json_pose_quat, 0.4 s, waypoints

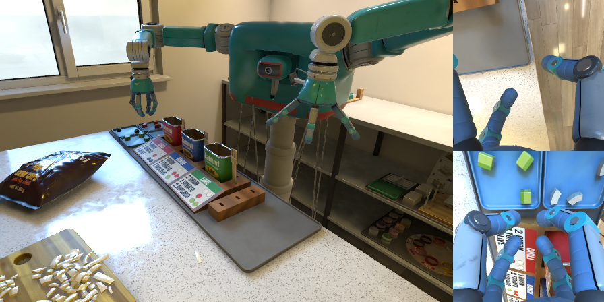R 416 -340 125, 1 0 -100, -54 84 0, 27, tips 0 -20 123, 20 0 123, 0 20 123, -20 0 123. L 392 300 210, 2 -4 -100, -92 -39 0, 40, tips 0 26 123, 95 0 110, 0 -26 123, -96 0 109. Base. Camera 976 567 449, -68 -60 -42, -67 74 2
{"right": {"position": [0.416, -0.340, 0.125], "rotation": [0.003, -0.281, 0.960, 0.000], "gripper": 0.027, "thumb": [0.000, -0.020, 0.123], "index": [0.020, 0.000, 0.123], "middle": [0.000, 0.020, 0.123], "ring": [-0.020, 0.000, 0.123]}, "left": {"position": [0.392, 0.300, 0.210], "rotation": [0.012, 0.833, -0.552, 0.018], "gripper": 0.040, "thumb": [0.000, 0.026, 0.123], "index": [0.095, 0.000, 0.110], "middle": [0.000, -0.026, 0.123], "ring": [-0.096, 0.000, 0.109]}, "base": [0.000, 0.000, 0.000]}

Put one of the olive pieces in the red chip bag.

{"right": {"position": [0.402, -0.434, 0.080], "rotation": [0.003, -0.281, 0.960, -0.001], "gripper": 0.026, "index": [0.021, 0.000, 0.123]}, "left": {"position": [0.391, 0.300, 0.209], "rotation": [0.012, 0.833, -0.552, 0.017], "thumb": [0.000, 0.027, 0.123], "index": [0.097, 0.000, 0.108], "middle": [0.000, -0.027, 0.123]}}
